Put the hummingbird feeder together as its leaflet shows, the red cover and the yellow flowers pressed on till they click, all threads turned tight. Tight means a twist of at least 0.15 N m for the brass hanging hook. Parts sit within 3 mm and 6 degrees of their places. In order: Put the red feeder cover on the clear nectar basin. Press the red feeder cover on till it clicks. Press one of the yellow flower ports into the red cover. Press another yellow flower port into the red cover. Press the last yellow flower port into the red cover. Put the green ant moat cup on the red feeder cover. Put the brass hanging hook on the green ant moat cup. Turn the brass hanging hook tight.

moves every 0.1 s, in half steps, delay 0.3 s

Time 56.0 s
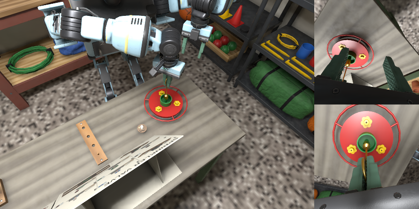C556 R511668384500600499409501541010e434605394 L537656419491597476593500464062e584627493

R500498500500394498500
R500498500498392498500
R500498500498390500500e502512494
R500498500500392500500
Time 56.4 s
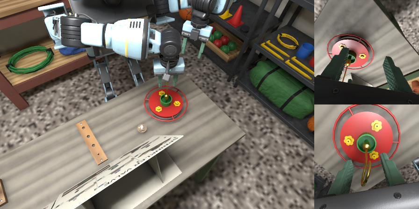C556 R511668384500600500405501468048e434610390 L537656419491597476593500464062e584627493

R500500500500392500500
R500500498500392498500
R500500500500390498500
R500500500500390498478
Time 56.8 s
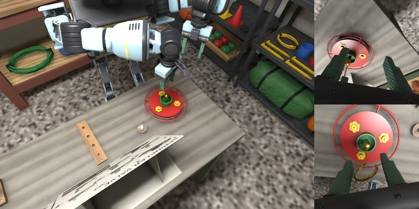C556 R511668384500600500450500413048e434612388 L537656419491597476593500464062e584627493

R500502500500392500500e500512496
R500500500500392500460
R500500500500392498472
R500500500500402498500
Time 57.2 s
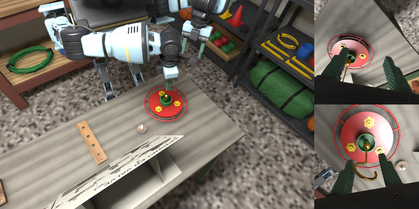C556 R511668384500600500541500409028e434617386 L537656419491597476593500464062e584627493

R500500500500462500500
R500500500500530500500
R500502500500576500500
R500504500500600502500e501484508
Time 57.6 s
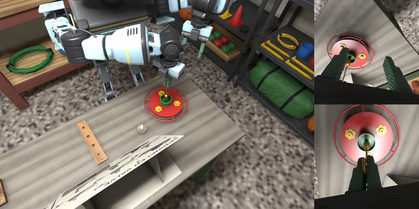C556 R511668384500600500585500448003e434619385 L537656419491597476593500464062e584627493

R500506500500606502500
R500506500502608502500
R502506498502610502500
R502506498502610502500
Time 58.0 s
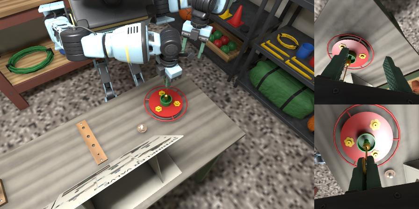C556 R511668384501600500533500406003e434616386 L537656419491597476593500464062e584627493

R500506498502610502500
R500508498502608502500e501480512
R500508500502608502500e503478514
R500508500500610502500
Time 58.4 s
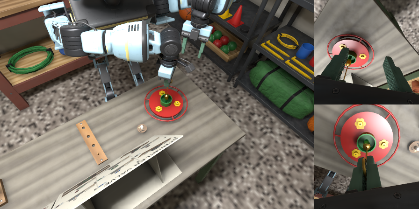C556 R511667384501600500452500412003e434614388 L537656419491597476593500464062e584627493

R500508498502610502500
R500508498502608502500
R500508498502608502500
R498508498502602502500
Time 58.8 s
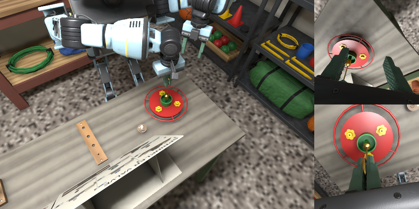C556 R511667384501600500403500476003e434609391 L537656419491597476593500464062e584627493

R498508498502564500500
R498508498502522500500
R500508498
hold
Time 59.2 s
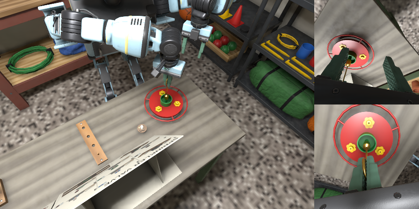C556 R511667384500600500408501540003e434606393 L537656419491597476593500464062e584627493

R500500500500500500500
hold
R500500498
hold
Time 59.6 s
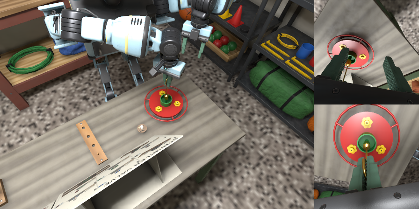C556 R511667384500600500410500544003e434606393 L537656419491597476593500464062e584627493

R500500500500498500540
R500504500500478500540
R500506502500454500539
R500504502500426500500
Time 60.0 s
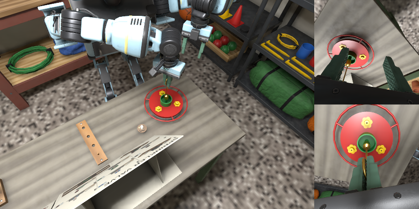C556 R511667384500600500410500544009e434606393 L537656419491597476593500464062e584627493

R500500500500404500500
R500498498500394498500
R500498498500392498500
R500498500500390498500
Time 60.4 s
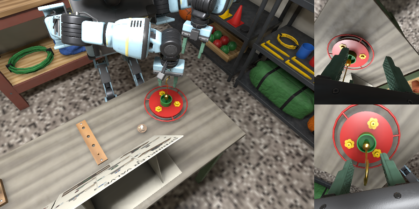C556 R511668384500600500400500492048e434609391 L537656419491597476593500464062e584627493

R500500500500390500500e500512494
R500500500498392500500
R500500500500392498500
R500502500500392498500
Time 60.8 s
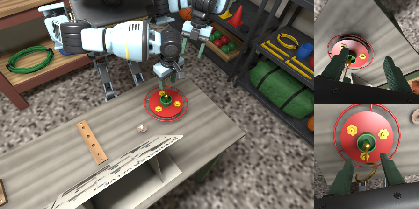C556 R511668384500600500431501428048e434613388 L537656419491597476593500464062e584627493

R500500500500392498478
R500500500500392500500
R500500500500392500460
R500502500500390498472e500508496
